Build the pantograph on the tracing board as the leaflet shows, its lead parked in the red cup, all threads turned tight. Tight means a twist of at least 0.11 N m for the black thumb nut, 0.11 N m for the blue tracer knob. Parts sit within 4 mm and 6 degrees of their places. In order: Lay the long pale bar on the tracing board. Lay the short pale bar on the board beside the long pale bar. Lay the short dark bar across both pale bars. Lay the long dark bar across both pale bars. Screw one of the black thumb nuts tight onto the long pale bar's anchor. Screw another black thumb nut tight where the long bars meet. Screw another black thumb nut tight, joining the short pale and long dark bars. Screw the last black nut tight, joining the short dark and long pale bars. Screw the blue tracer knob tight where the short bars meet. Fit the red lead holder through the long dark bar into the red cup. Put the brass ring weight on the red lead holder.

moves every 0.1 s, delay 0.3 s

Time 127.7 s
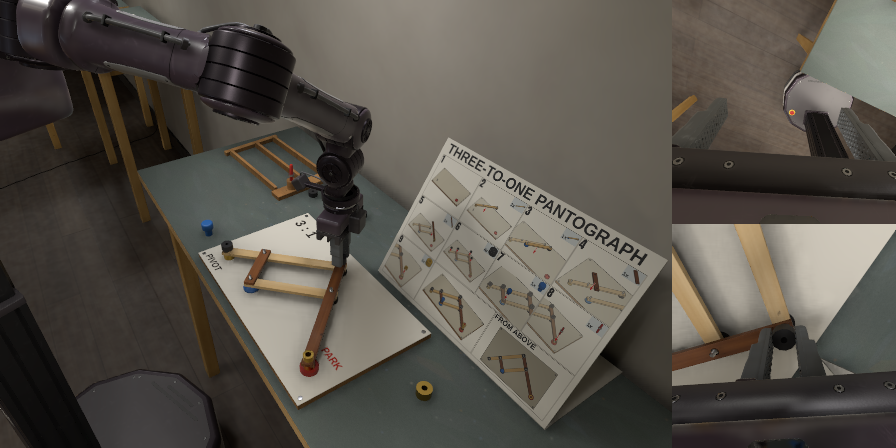C536 R502662444500600500552500585022e475548389 L360588570500600500579500438110e292499546

R499500499500555500500
R499500499500552500500
R499500499500537500500
R499500499500521500500
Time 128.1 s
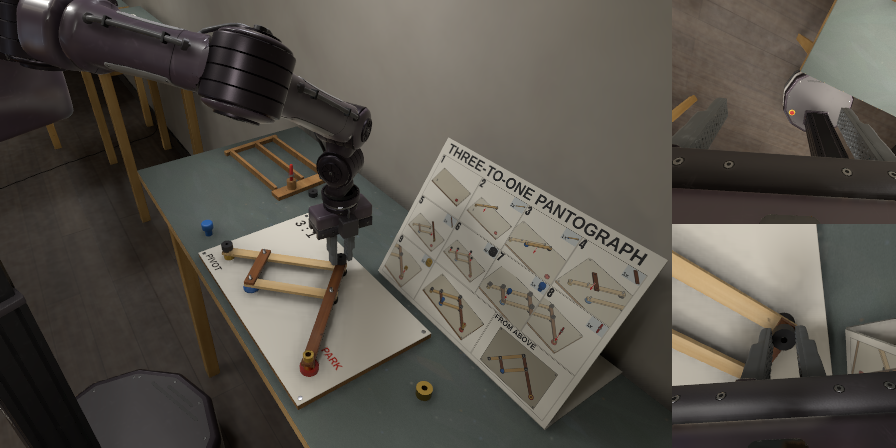C536 R502662444500600500598500522022e475549389 L360588570500600500579500438110e292499546

R499500499500513500500
R499500499500511500500
R499500499499511500500
R499500499499512500500
